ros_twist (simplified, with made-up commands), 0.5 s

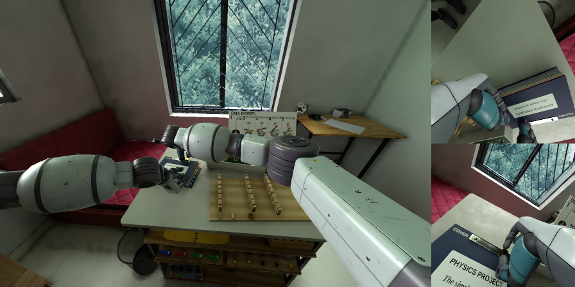R 886 159 55, 0 -2 -100, 96 -30 1, 7, tips 25 39 133, 26 79 135, 9 55 84. L 763 167 76, 94 -25 -25, 30 19 94, 0, tips 22 -43 153, 24 -73 155, 9 -54 93. Base. Head 0 32. Camera 241 -1 573, 85 0 -53, 0 -100 0

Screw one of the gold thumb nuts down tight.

right_twist: {linear: {x: 0.005, y: 0.003, z: 0.000}, angular: {x: 0.00, y: 0.01, z: 1.64}}
right_gripper: {position: 0.007}
right_thumb: {thumb_x: -0.001, thumb_y: 0.001, thumb_z: 0.001}
right_index: {index_x: 0.000, index_y: -0.002, index_z: 0.000}
right_middle: {middle_x: 0.000, middle_y: 0.000, middle_z: 0.017}
left_twist: {linear: {x: 0.000, y: 0.000, z: 0.000}, angular: {x: 0.00, y: 0.00, z: 0.00}}
left_gripper: {position: 0.008}
left_thumb: {thumb_x: 0.000, thumb_y: 0.000, thumb_z: 0.000}
left_index: {index_x: 0.000, index_y: 0.000, index_z: 0.000}
left_middle: {middle_x: 0.000, middle_y: 0.000, middle_z: 0.000}
cmd_vel: {linear: {x: 0.000, y: 0.000}, angular: {z: 0.000}}
head: {pan: 0.00, tilt: 0.00}
